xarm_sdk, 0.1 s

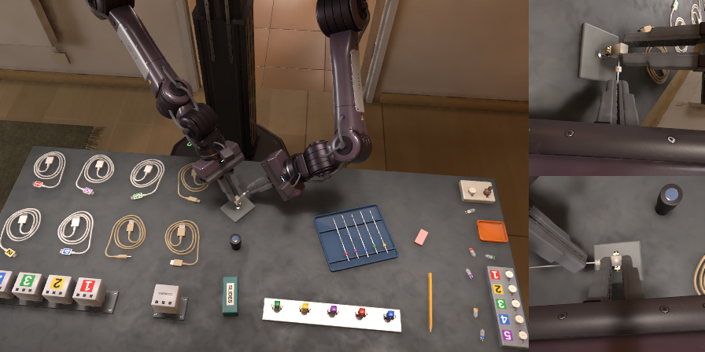R 453 164 800, 29 41 -87, 81 -58 0, 11. L 422 206 793, 8 -74 -66, -45 -62 64, 1. Camera 1034 361 1749, -56 -12 -82, -20 98 -1
right.set_servo_cartesian([453.4, 164.4, 800.2, -179.8, -29.9, 54.4])
right.set_gripper_position(85)
left.set_servo_cartesian([422.2, 206.3, 792.5, 136.0, -22.6, -15.5])
left.set_gripper_position(5)

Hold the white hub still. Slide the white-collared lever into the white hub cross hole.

right.set_servo_cartesian([453.3, 164.9, 800.2, -179.7, -30.1, 54.4])
right.set_gripper_position(0)
left.set_servo_cartesian([425.0, 204.6, 792.3, 136.1, -22.5, -15.5])
left.set_gripper_position(0)
